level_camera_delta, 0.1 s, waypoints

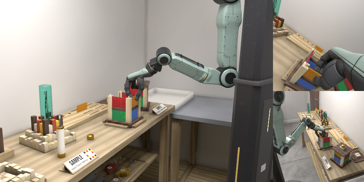R -11 345 1439, -11 99 6, -86 -13 49, 16, tips 19 38 149, 30 74 150, 8 73 150, -13 48 79. Base. Camera 467, 0 21 98, 100 -1 0

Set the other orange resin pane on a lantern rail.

R500481500500499500501t500500500i500500500r500500500 B499500500
